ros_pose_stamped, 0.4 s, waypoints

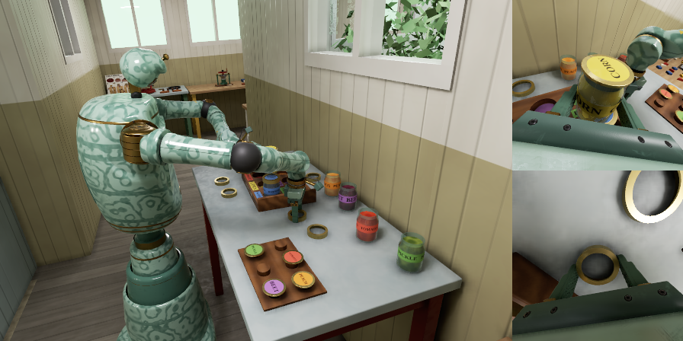R 557 -237 15, 0 0 -100, -56 -83 0, 70. L 519 -60 170, 69 -64 -34, -68 -73 0, 66. Base. Camera 130 -1220 662, 25 88 -40, 95 -30 -6
right_pose: {position: {x: 0.5571, y: -0.2375, z: 0.0154}, orientation: {x: -0.956, y: 0.294, z: -0.001, w: 0.001}}
right_gripper: {position: 0.0701}
left_pose: {position: {x: 0.5193, y: -0.0599, z: 0.1699}, orientation: {x: 0.763, y: -0.300, z: 0.534, w: 0.207}}
left_gripper: {position: 0.0661}
base: {forward: 0.0000, left: 0.0000, turn_left: 0.000}

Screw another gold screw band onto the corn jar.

right_pose: {position: {x: 0.5529, y: -0.2140, z: 0.1648}, orientation: {x: -0.975, y: 0.220, z: -0.014, w: 0.016}}
right_gripper: {position: 0.0604}
left_pose: {position: {x: 0.5189, y: -0.0597, z: 0.1710}, orientation: {x: 0.762, y: -0.300, z: 0.535, w: 0.208}}
left_gripper: {position: 0.0551}
base: {forward: 0.0000, left: 0.0001, turn_left: 0.000}
